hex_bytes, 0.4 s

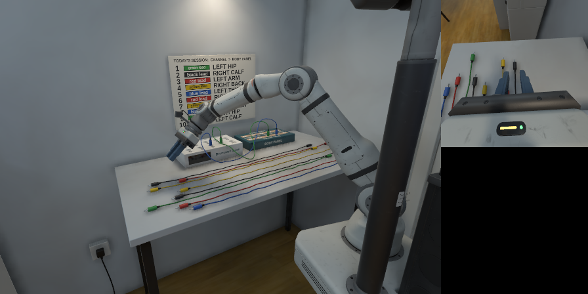R -207 320 845, -66 67 -34, -48 -3 87, 23. Base. Camera 427, -1 32 95, 100 4 0

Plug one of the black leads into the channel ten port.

71D7F3A717EF85C86ACAE800800800
